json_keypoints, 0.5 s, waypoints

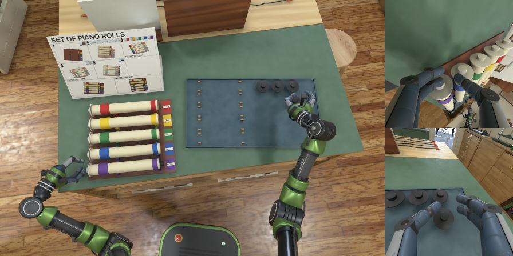R 818 -331 107, 84 -19 -51, -4 -96 28, 28, tips 0 -23 145, 12 22 146, -12 22 146. L 429 539 50, 54 -39 -75, 81 0 59, 18, tips 0 18 145, 12 -17 146, -12 -17 147. Base. Camera 290 58 1194, 29 4 -95, 11 -99 0
{"right": {"points": [717.8, -308.3, 168.3, 819.3, -307.9, 99.9, 817.1, -353.9, 113.3], "thumb": [0.0, -23.2, 145.5], "index": [11.5, 21.9, 146.2], "middle": [-11.5, 22.0, 146.3]}, "left": {"points": [364.4, 586.5, 139.6, 444.2, 539.0, 61.2, 413.6, 539.2, 39.1], "thumb": [0.0, 18.2, 145.5], "index": [11.5, -16.8, 146.4], "middle": [-11.5, -16.5, 146.6]}, "base": [0.0, 0.0, 0.000]}

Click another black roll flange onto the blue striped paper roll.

{"right": {"points": [721.6, -307.4, 111.8, 823.5, -306.6, 44.3, 821.8, -351.6, 57.4], "thumb": [0.0, -21.2, 145.5], "index": [11.5, 21.1, 146.3], "middle": [-11.5, 20.4, 146.2]}, "left": {"points": [364.5, 586.4, 139.5, 444.1, 538.9, 61.1, 413.9, 539.0, 39.2], "thumb": [0.0, 17.7, 145.0], "index": [11.5, -17.1, 146.5], "middle": [-11.5, -15.9, 146.5]}, "base": [0.0, -0.1, 0.000]}
